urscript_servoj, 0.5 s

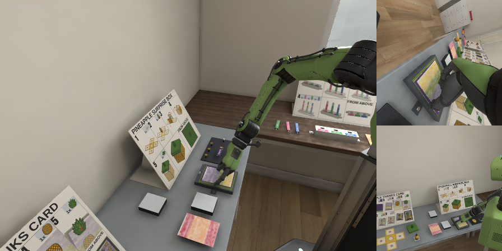R joints -50 65 104 -6 7, 305 -430 36, 37 -40 -84, 66 75 -7, 57, tips 15 0 124, 20 32 83, 4 113 125, -9 30 78. Torso joints 732. Camera 745 150 728, -38 -76 -53, -89 45 -2
servoj([-0.8655, 1.1295, 1.8218, -0.1003, 0.1136])
rq_move(104)
set_thumb([0.015, 0.000, 0.124])
set_index([0.020, 0.032, 0.083])
set_middle([0.004, 0.113, 0.125])
set_ring([-0.009, 0.030, 0.078])
set_torso([0.732])

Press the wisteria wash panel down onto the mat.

servoj([-0.9801, 1.3143, 1.6593, 0.2067, 0.2179])
rq_move(105)
set_thumb([0.015, 0.001, 0.124])
set_index([0.020, 0.032, 0.084])
